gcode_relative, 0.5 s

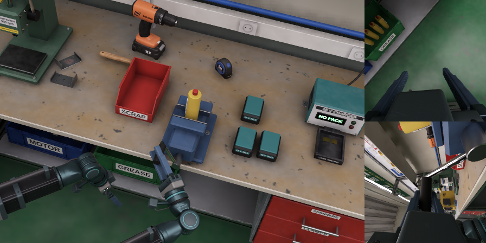R 775 86 962, 4 96 27, -27 27 -92, 23. L 665 170 674, 34 0 -94, 0 -100 0, 80. Camera 292 -705 2206, 38 53 -76, 87 -49 9

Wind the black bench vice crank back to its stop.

T1 G91 G1 X-33.3 Y31.1 Z-72.4 A-18.6 B-17.8 C3.1 S20.4
T2 G91 G1 X-0.4 Y0.0 Z0.3
